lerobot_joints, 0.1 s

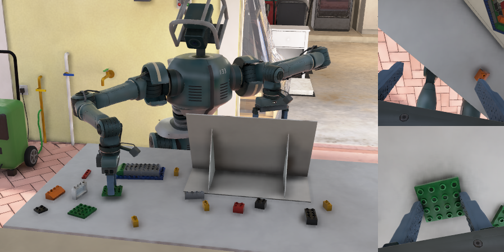R joints 74 72 -72 83 -95 92 -62, 458 -487 31, 0 0 -100, 95 -31 0, 57. L joints 117 41 -104 115 -70 85 -109, 389 138 140, -1 -1 -100, 0 -100 1, 110. Torso joints 224. Base. Camera 1867 -756 737, -88 34 -33, 36 93 1
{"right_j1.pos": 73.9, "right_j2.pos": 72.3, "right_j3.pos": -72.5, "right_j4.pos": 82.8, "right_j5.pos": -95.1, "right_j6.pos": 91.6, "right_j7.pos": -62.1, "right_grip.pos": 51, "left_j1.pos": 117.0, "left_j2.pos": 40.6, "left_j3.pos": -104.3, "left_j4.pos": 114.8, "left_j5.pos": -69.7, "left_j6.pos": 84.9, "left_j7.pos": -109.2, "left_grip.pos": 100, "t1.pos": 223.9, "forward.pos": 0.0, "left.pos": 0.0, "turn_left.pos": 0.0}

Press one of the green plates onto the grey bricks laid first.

{"right_j1.pos": 75.6, "right_j2.pos": 74.4, "right_j3.pos": -71.0, "right_j4.pos": 89.9, "right_j5.pos": -93.8, "right_j6.pos": 95.2, "right_j7.pos": -56.2, "right_grip.pos": 43, "left_j1.pos": 117.0, "left_j2.pos": 40.6, "left_j3.pos": -104.3, "left_j4.pos": 114.9, "left_j5.pos": -69.7, "left_j6.pos": 84.9, "left_j7.pos": -109.2, "left_grip.pos": 100, "t1.pos": 223.9, "forward.pos": -0.2, "left.pos": 0.0, "turn_left.pos": 0.0}
